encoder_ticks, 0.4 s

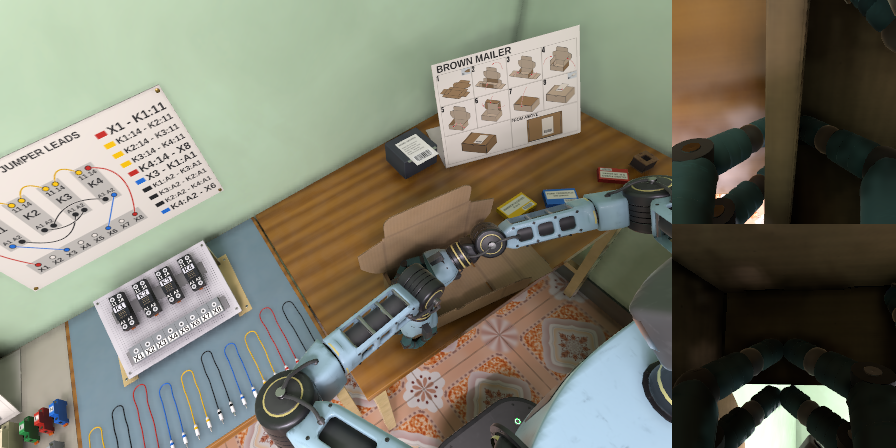R joints 55 40 -84 103 -81 17 48, 462 60 67, 23 89 -39, -97 25 0, 0, tips 19 -8 130, 19 7 130, -19 4 130, -19 -9 130. L joints 74 35 -95 115 -109 88 -15, 371 97 17, 0 9 -100, -12 -99 -9, 4, tips 19 13 129, 19 -7 128, -19 -5 132, -19 6 132. Torso joints 661. Base. Camera 105 281 888, 59 -18 -79, -50 -85 -18
2679,2504,1088,3216,1131,2238,2589,0,19,-8,130,19,7,130,-19,4,130,-19,-9,130,2891,2451,970,3359,812,3050,1872,4,19,13,129,19,-7,128,-19,-5,132,-19,6,132,661,0,0,2048

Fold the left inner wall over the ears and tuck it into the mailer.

2710,2511,1067,3230,1095,2248,2648,54,19,-35,131,19,35,131,-19,41,130,-19,-39,130,2892,2452,973,3363,820,3053,1872,36,18,34,130,19,-27,130,-19,-31,131,-19,34,131,660,0,0,2048
